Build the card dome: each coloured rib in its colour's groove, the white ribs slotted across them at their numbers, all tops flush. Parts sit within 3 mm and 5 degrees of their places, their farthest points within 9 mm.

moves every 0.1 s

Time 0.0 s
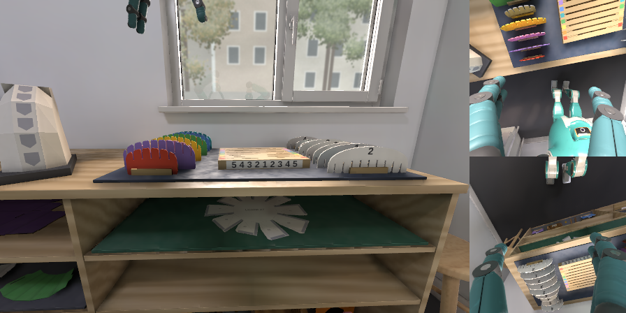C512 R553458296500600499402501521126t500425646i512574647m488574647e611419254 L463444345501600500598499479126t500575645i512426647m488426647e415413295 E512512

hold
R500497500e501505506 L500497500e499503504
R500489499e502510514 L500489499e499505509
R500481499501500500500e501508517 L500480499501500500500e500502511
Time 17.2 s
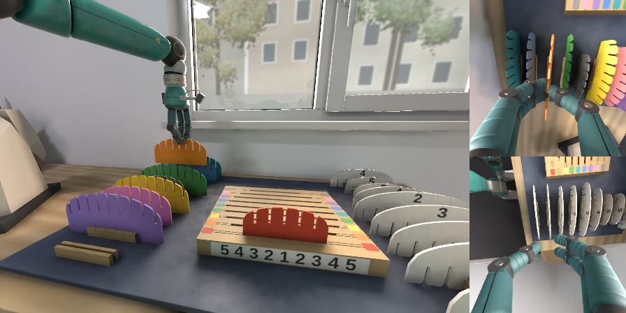C512 R589486282501600506520494598019t500481645i512518647m488518647e632440219 L457506374501600506481506402000t500508645i512493647m488492646e416450308 E512512

L531479468500499500500e497482495
L537492462
L539497461
L539502461
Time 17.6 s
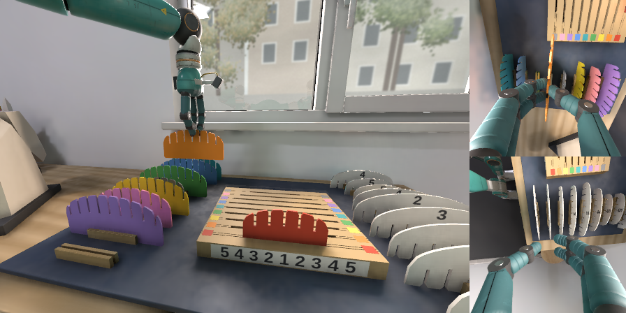C512 R589487282501600506520494598019t500481645i512518647m488518647e632440219 L470501361501600507482507402000t500508645i512493647m488492646e416445306 E512512

L539500462
L539501461499499499500
Re499500500 L539501460e517493502
L539501460
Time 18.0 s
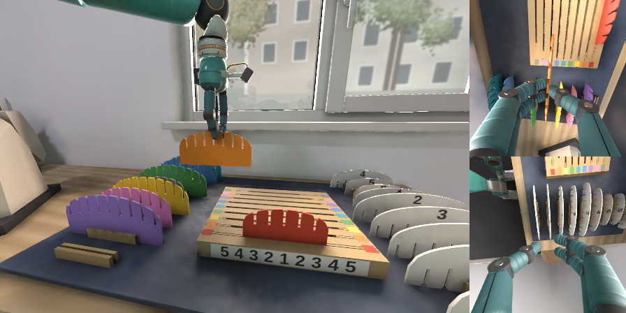C512 R589486282501600506520494598019t500481645i512518647m488518647e631439219 L489501342501600507483507402000t500508645i512493647m488492646e421442307 E512512

L538501461500499500500
L540499461
L539501461
L538504461e534496502
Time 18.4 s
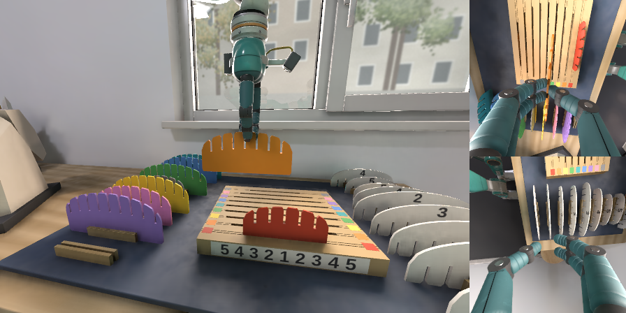C512 R589485282501600506520494598019t500481645i512518647m488518647e631439219 L504500327501600507484507402000t500508645i512493647m488492646e433440309 E512512

L537508463e535497501
Re500501501 L530520470500499500500e530504502
L518537482e519516504
L507542491e512520505
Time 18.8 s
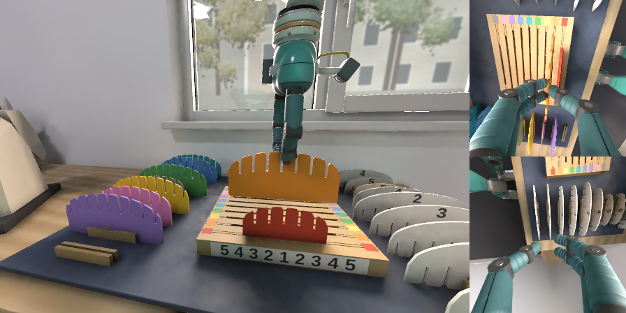C512 R589486282501600506520494598019t500481645i512518647m488518647e631440219 L519507313501600507485507401000t500508645i512493647m488492646e445442310 E512512

L502532498
L500520500
L500509500
hold
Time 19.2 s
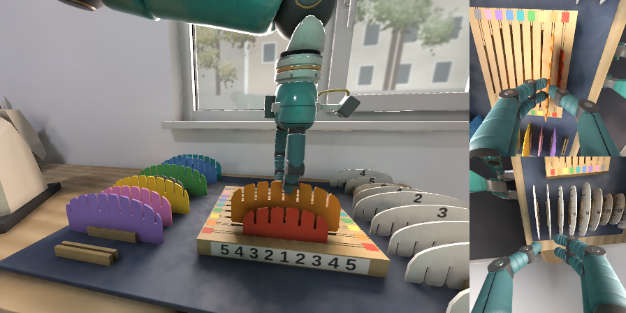C512 R589486282501600506520494598019t500481645i512518647m488518647e631439219 L520520312501600507485507401000t500508645i512493647m488492646e447447311 E512512

hold
hold
L500500500501500501500
L501501500503499502500
L501503500503499503500
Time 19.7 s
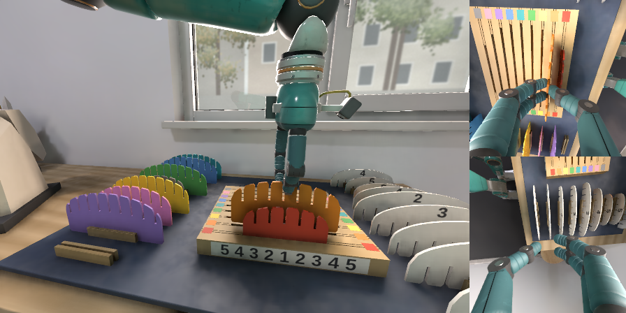C512 R589486282501600506520494598019t500481645i512518647m488518647e631439219 L520520312500600509485509401000t500508645i512493647m488492646e448447311 E512512

L501505500
L501506500
L501505499
L501504499
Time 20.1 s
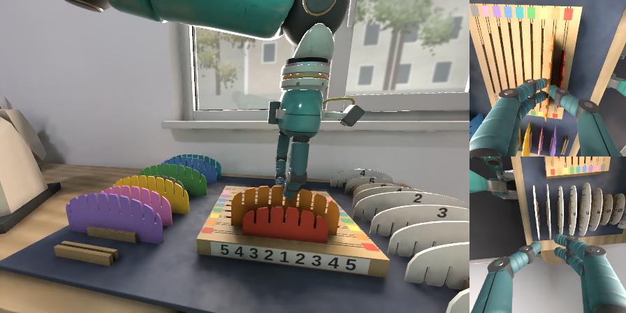C512 R589486282501600506520494598019t500481645i512518647m488518647e631439219 L520522312498599510485510402000t500508645i512493647m488492646e449447311 E512512

L501504500500500499500
L500504500500500498500
L498504500
L498505500500500499500
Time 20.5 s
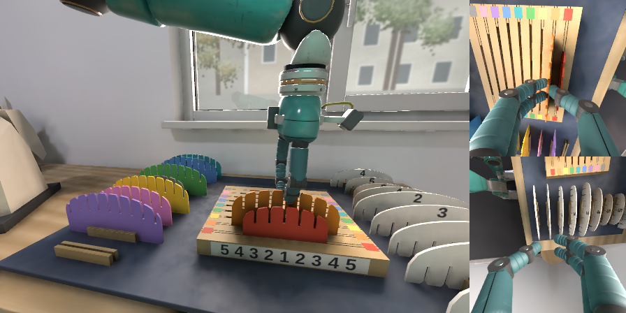C512 R589486282501600506520494598019t500481645i512518647m488518647e631439219 L520524312499599510486510402000t500508645i512493647m488492646e449448311 E512512

L499505500499500499500
L499503500
hold
hold
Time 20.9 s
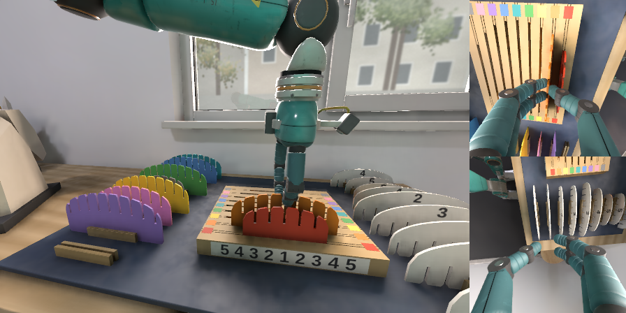C512 R589486282501600506520494598019t500481645i512518647m488518647e631439219 L520525312500600509486509401000t500508645i512493647m488492646e448449311 E512512

Lt500493497
Lt500497499i500503499m500503499
L500498500t500501500i500499500m500499500
L500496500t500502500i500498500m500498500
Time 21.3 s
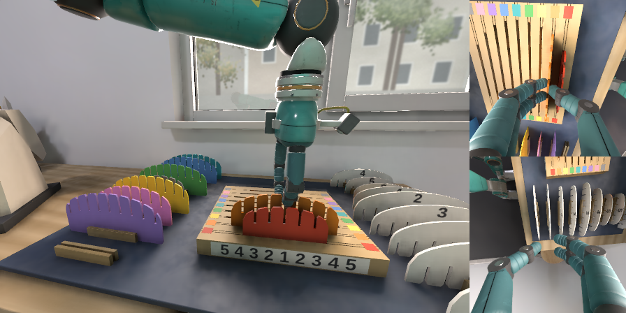C512 R589486282501600506520494598019t500481645i512518647m488518647e631439219 L520525312500600509486509401000t500509645i512492647m488492647e448449311 E512512

L499493501t500503500i500497500m500497500
L495485502t500503500i500496500m500496500
L488478505t500508500i500491500m500492500
L473482511
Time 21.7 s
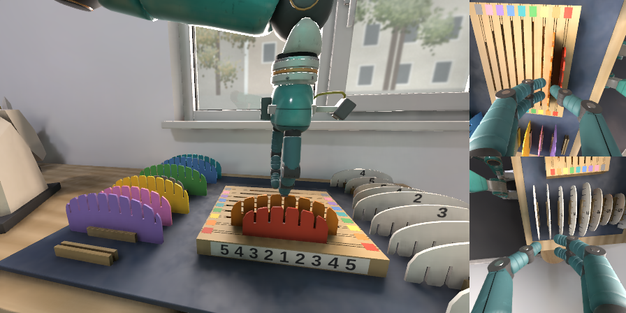C512 R589486282501600506520494598019t500481645i512518647m488518647e631439219 L517519313500600509486509401008t500513645i512488647m488488647e444446311 E512512

L457491517499501500500
L449498520m500497500e448497495
L449500520499501500500t500501500e450498492
L450501520499501500500e451499489
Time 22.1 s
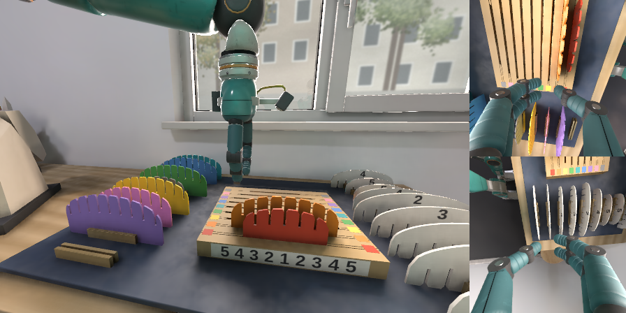C512 R589486282501600506520494598019t500481645i512518647m488518647e632439219 L497517321501600509485509402019t500518645i512482647m488482647e424445308 E512512

L449502520499501500500
L449500521499501500500
L448502520
L449500520499501500500
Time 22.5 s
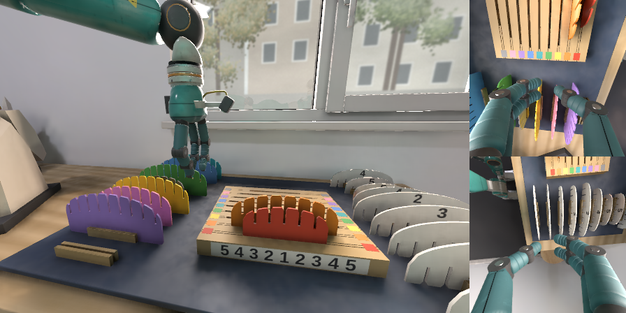C512 R589486282501600506520494598019t500481645i512518647m488518647e631439219 L475517329501600507483507402019t500519645i512482647m488482647e405446302 E512512

L449500520
L449502521500501500500e471499480
L453504520500501500500
L466509514
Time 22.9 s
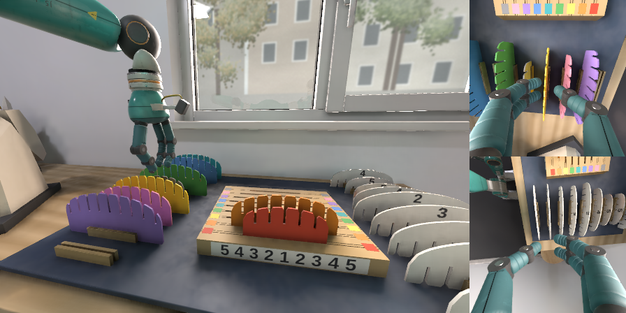C512 R589486282501600506520494598019t500481645i512518647m488518647e631439219 L455518337502600506482506402019t500519645i512482647m488482647e391446293 E512512

L480514508
L491510504500500501500
hold
hold
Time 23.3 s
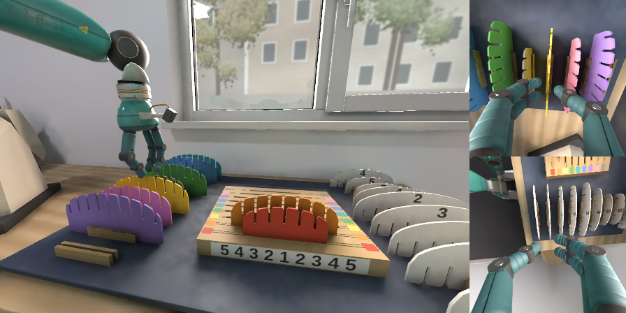C512 R589486282501600506520494598019t500481645i512518647m488518647e631439219 L447522340501600506481506402019t500519645i512482647m488482647e389448292 E512512

hold
hold
L501506500t500496500i500505500m500504500
L502511500m500505500
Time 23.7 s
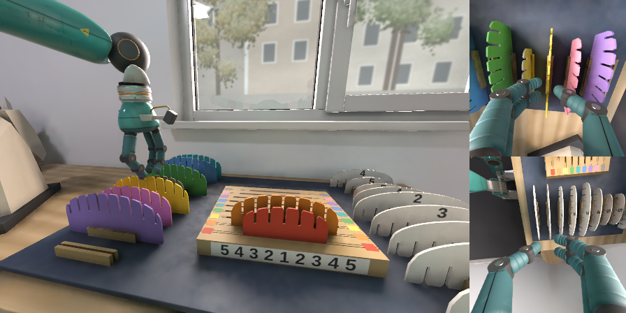C512 R589486282501600506520494598019t500481645i512518647m488518647e631439219 L448522340501600506481506402018t500518645i512483647m488482647e389448292 E512512

L501512500t500495500i500505500m500505500
L500509501t500495500i500506500m500505500
L499506501t500495500i500505500m500505500
L500504500t500495500i500506500m500505500
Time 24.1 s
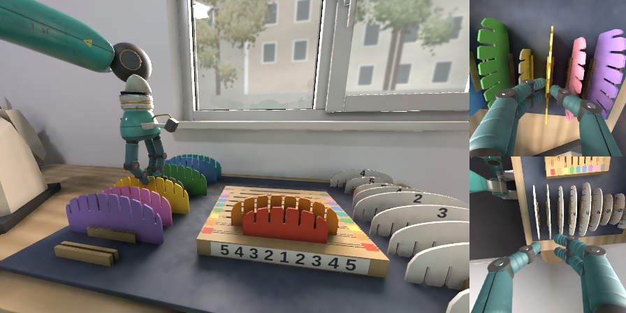C512 R589486282501600506520494598019t500481645i512518647m488518647e631439219 L448527340501600506481506402004t500511645i512490647m488489647e390450293 E512512

Lt500495500i500506500m500505500
Lt500495500i500505500m500505500
Lt500499499i500502499m500501499
Lt500496497i500504497m500503498
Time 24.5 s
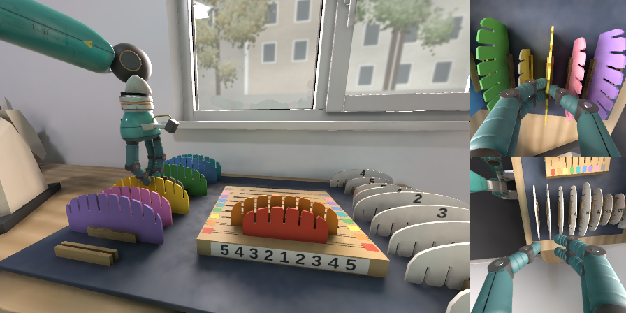C512 R589486282501600506520494598019t500481645i512518647m488518647e631439219 L448527340501600506481506402000t500509646i512492647m488492647e390450293 E512512

L500499500t500493496i500506496m500505497
L500490500t500491496i500507497
L500478500t500492497m500505498
L500465500
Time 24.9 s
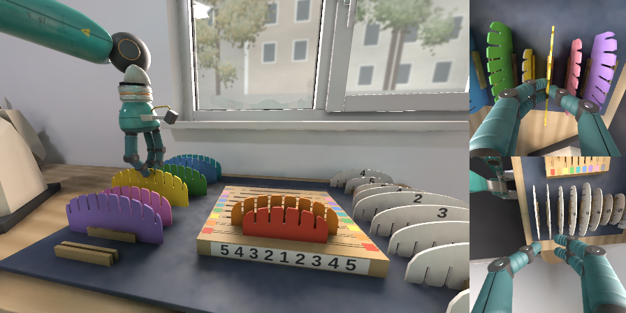C512 R589486282501600506520494598019t500481645i512518647m488518647e631439219 L448523340501600506481506402000t500508645i512493646m488492646e389449292 E512512

L502455500500500501500
L510452498e505481498
L521455494
L534469489
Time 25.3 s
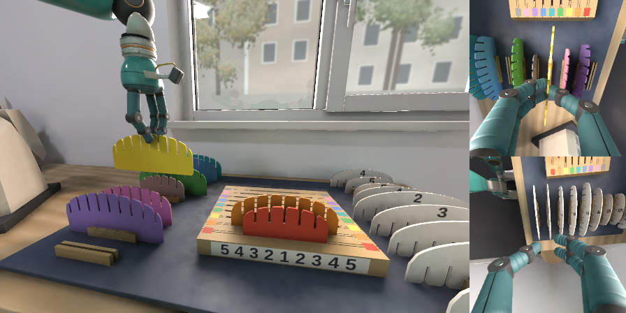C512 R589486282501600506520494598019t500481645i512518647m488518647e631439219 L454501338501600506481506402000t500508645i512493647m488492646e391442292 E512512

L545484486
L550494484500499500500
L552499484e534493518
L552501483e538492517
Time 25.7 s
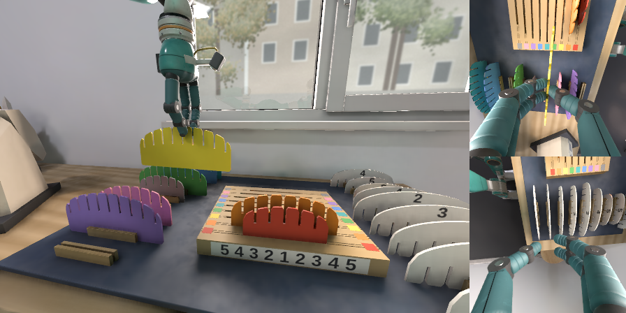C512 R589486282501600506520494598019t500481645i512518647m488518647e631439219 L476499331501600506482506402000t500508645i512493647m488492646e404439299 E512512

L552501483500499499500
L551501484
L551500485500499500500
L551501484500499500500
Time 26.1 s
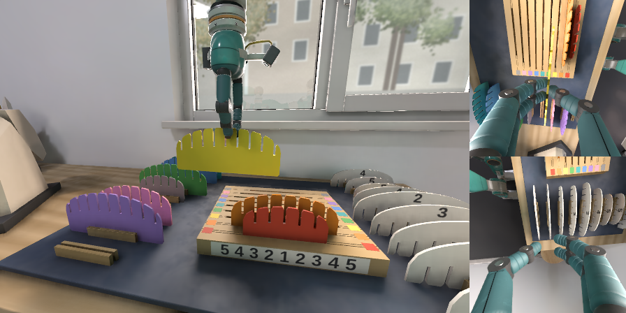C512 R589486282501600506520494598019t500481645i512518647m488518647e631439219 L498499324501600506484506402000t500508645i512493647m488492646e423437306 E512512

L551502484500499499500e546498507
L549507485500499499500e545499504
L546514485
L531530490
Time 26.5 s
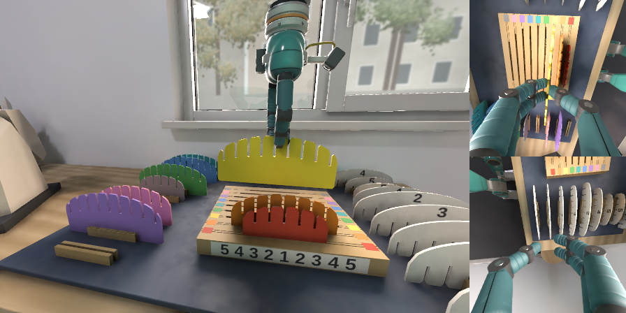C512 R589486282501600506520494598019t500481645i512518647m488518647e631439219 L519503318501600506485506401000t500508645i512493647m488492646e443438308 E512512

L515541496
L504538499500499499500
L500527499
L499514499
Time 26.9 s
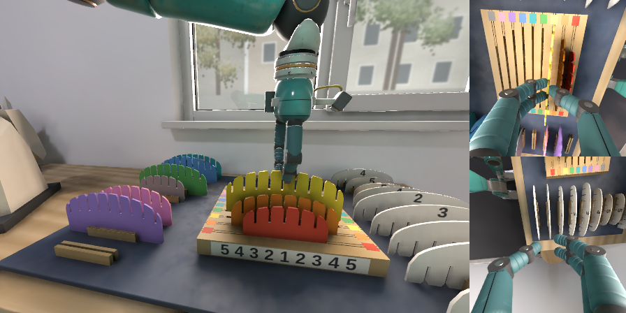C512 R589486282501600506520494598019t500481645i512518647m488518647e631439219 L521518317501600506486506401000t500508645i512493647m488492646e447446310 E512512

hold
hold
hold
L500501500
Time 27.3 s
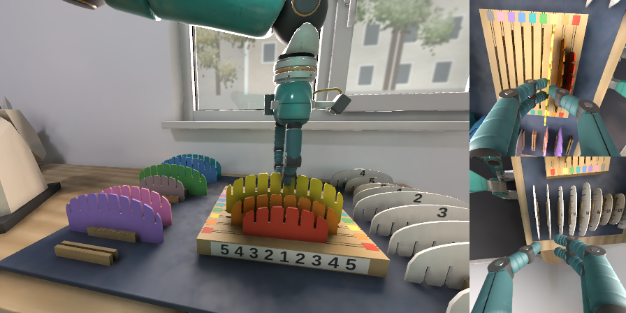C512 R589486282501600506520494598019t500481645i512518647m488518647e631439219 L521518318502600506486506401000t500508645i512493647m488492646e447446311 E512512

L500502500501499501500
L500503500502499502500
L501504500
L500505500
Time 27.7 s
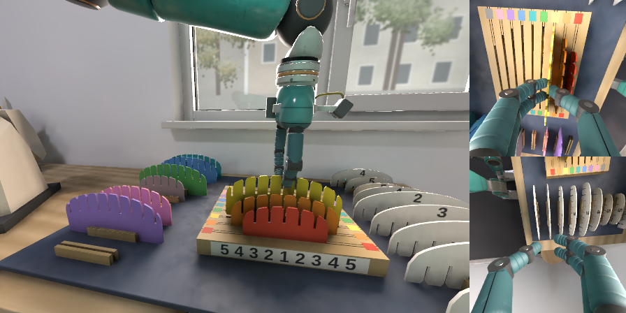C512 R589486282501600506520494598019t500481645i512518647m488518647e631439219 L521520318500600508486508401000t500508645i512493647m488492646e448447311 E512512

L500505500
L502504500
L502504500
L500504500499500499500
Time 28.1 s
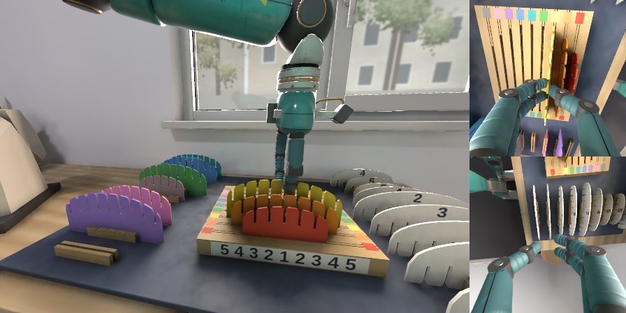C512 R589486282501600506520494598019t500481645i512518647m488518647e631439219 L521522318500600508487508401000t500508645i512493647m488492646e449448311 E512512

L498504500499500498500
L498503500500500498500
L499502500
hold
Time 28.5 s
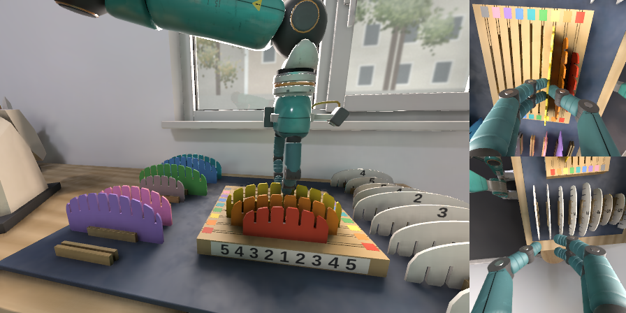C512 R589486282501600506520494598019t500481645i512518647m488518647e631439219 L521523318502600507487507401000t500508645i512493647m488492646e447449311 E512512

hold
Lt500493497i500506497
L499499500t500497499i500503499m500502499
L500496500t500501500i500499500m500499500
L500493500t500502500i500498500m500498500e497494499
L496486503t500503500i500497500m500497500e493489498
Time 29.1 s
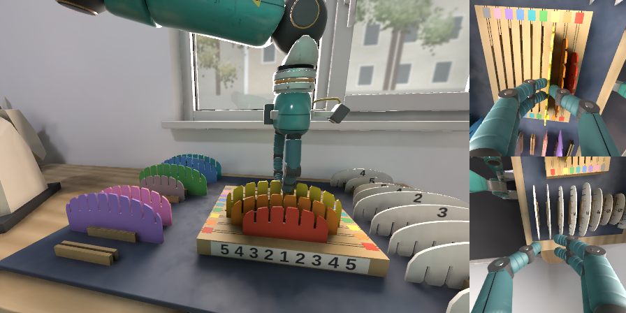C512 R589485282501600506520494598019t500481645i512518647m488518647e631439219 L521521318502600507487508401001t500510645i512492647m488491646e447447311 E512512

L490481507t500504500i500496500m500496500e489489498
L478484516t500508500i500491500m500492500e477493499
L465492524499501500500e466496499
L458498529t500505500
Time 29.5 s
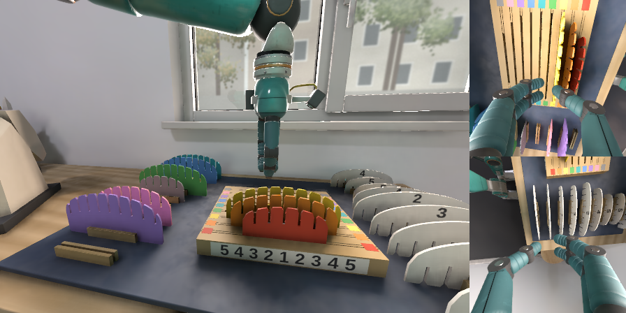C512 R589486282501600506520494598019t500481645i512518647m488518647e631439219 L511515324502600507486507401015t500517645i512485647m488485646e438444310 E512512

L457499530500501500500
L457501530500501501500
L458500530500502501500
L458501530
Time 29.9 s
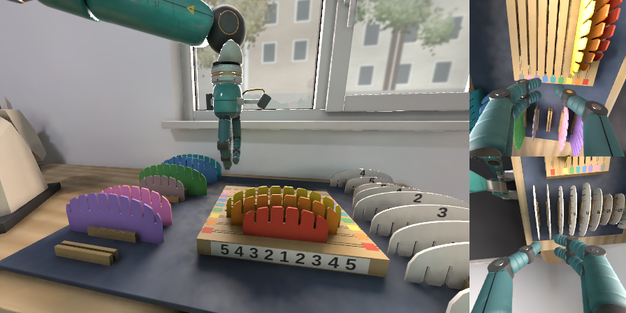C512 R589486282501600506520494598019t500481645i512518647m488518647e631439219 L493515337502600506484507401019t500519645i512482647m488483646e422446309 E512512

L458501530
L457501530500501501500e477502493
L457500530e480500493
L458500530501501501500e482501493
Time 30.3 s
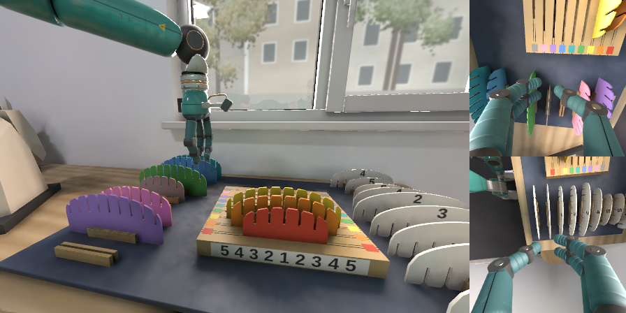C512 R589486282501600506520494598019t500481645i512518647m488518647e631439219 L474516350501600506483506402019t500519645i512482647m488482646e412447305 E512512

L459501529501502501500e484504494
L459501530e487504495
L461506527
L473510519
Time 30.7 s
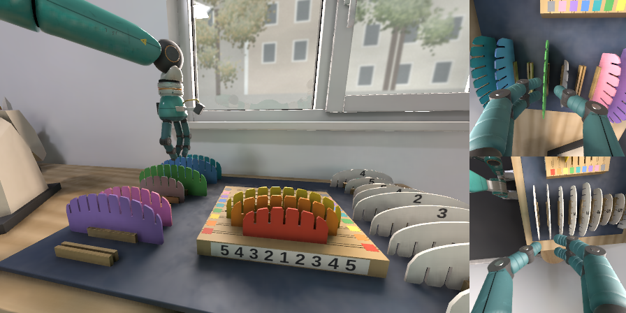C512 R589486282501600506520494598019t500481645i512518647m488518647e631439219 L456517362501600507481507402019t500519645i512482647m488482646e406449303 E512512

L486513510
L495510504
L499504501
hold
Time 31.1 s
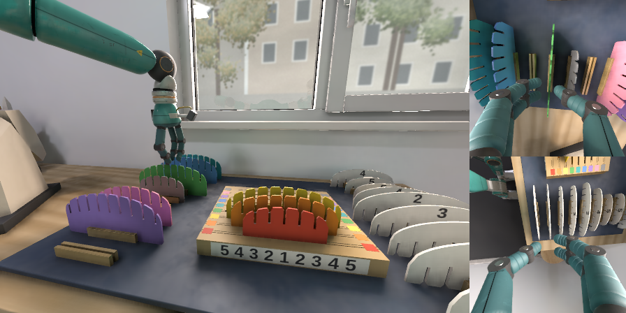C512 R589486282501600506520494598019t500481645i512518647m488518647e631439219 L452521364500600507481507402019t500519645i512482647m488482646e405452303 E512512

hold
L500506499499500500500t500495500i500505500m500504500
L500512499499500499500
L500513499i500505500m500504500
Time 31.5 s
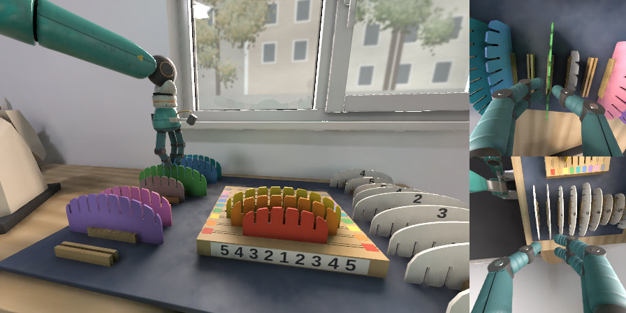C512 R589486282501600506520494598019t500481645i512518647m488518647e631439219 L452524364501600506481506402012t500515645i512486647m488485646e405453304 E512512

L500509500t500495500i500505500m500505500
L500506500t500495500i500505500
L500504500i500505500m500505500
Lt500495500i500506500m500505500
